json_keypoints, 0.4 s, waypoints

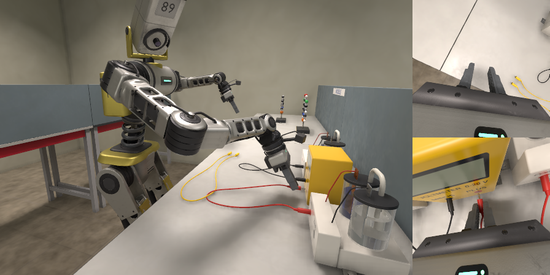R 576 -155 44, 49 -8 -87, -17 -99 0, 11. L 359 452 201, 50 5 -86, 10 -100 0, 32. Base. Camera 426 -839 350, -18 95 -23, 98 19 0
{"right": {"points": [517.0, -145.5, 147.8, 578.9, -140.0, 44.0, 573.6, -170.6, 43.9]}, "left": {"points": [298.5, 446.8, 304.3, 361.2, 426.5, 200.7, 356.3, 477.9, 200.6]}, "base": [0.0, 0.0, 0.000]}

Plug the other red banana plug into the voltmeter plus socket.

{"right": {"points": [531.3, -147.6, 148.7, 592.4, -147.6, 45.0, 589.0, -167.3, 44.9]}, "base": [-0.1, 0.0, 0.000]}
